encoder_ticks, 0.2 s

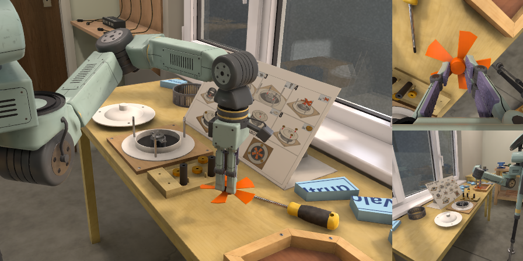R joints -46 109 76 121 67 91 -22, 591 -128 117, 0 0 -100, -83 -55 0, 28. Torso joints 580. Base. Camera 135 -740 568, 47 78 -40, 86 -51 1
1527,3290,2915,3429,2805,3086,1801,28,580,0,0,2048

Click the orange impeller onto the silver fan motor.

1527,3290,2914,3430,2805,3086,1801,15,580,-2,7,2048
